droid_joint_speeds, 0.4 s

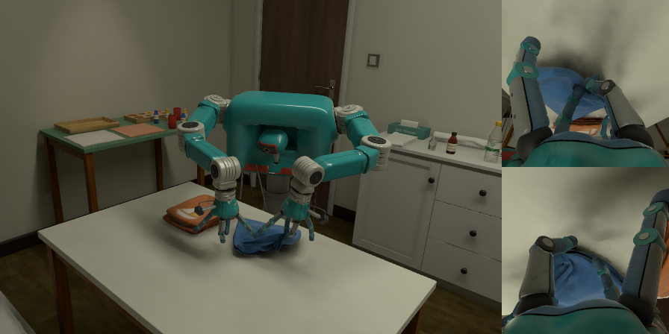R joints 85 18 -71 47 84 -87 -138, 584 -78 57, -2 0 -100, -100 -5 2, 34, tips 0 -24 123, 93 0 112, 0 24 123, -95 0 110. L joints 81 32 -67 64 -88 83 66, 567 109 76, -4 -21 -98, 93 34 -11, 0, tips 0 4 123, 76 0 121, 0 -9 121, -85 0 118. Torso joints 376. Base. Camera 1624 206 655, -93 -19 -33, -21 98 3

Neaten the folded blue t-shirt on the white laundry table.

[-0.02, 0.04, 0.03, 0.02, 0.00, -0.03, 0.35, 0.73, 0.000, 0.000, 0.000, 0.000, 0.000, 0.000, 0.000, 0.000, 0.000, 0.000, 0.000, 0.000, -0.02, 0.08, 0.02, 0.17, -0.01, -0.03, -0.17, 1.00, 0.000, 0.000, 0.000, 0.000, 0.000, 0.000, 0.000, 0.000, 0.000, 0.000, 0.000, 0.000, 0.000, 0.000, 0.000, 0.000]
